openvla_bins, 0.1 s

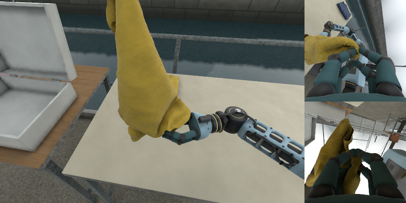R 46 90 443, -98 14 -12, 18 82 -55, 0, tips 19 -3 131, 19 6 133, -19 7 133, -19 -8 133. L -76 -207 212, 80 60 0, 18 -24 -95, 0, tips 20 15 130, 19 -1 130, -19 -5 131, -19 4 132. Base. Head 9 45. Camera 595, 0 -71 -70

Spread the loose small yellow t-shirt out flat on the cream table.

136 118 124 140 132 133 0 128 128 128 128 128 128 128 128 128 128 128 128 122 134 135 128 121 122 0 128 128 128 128 128 128 128 128 128 128 128 128 128 128 128 128 128
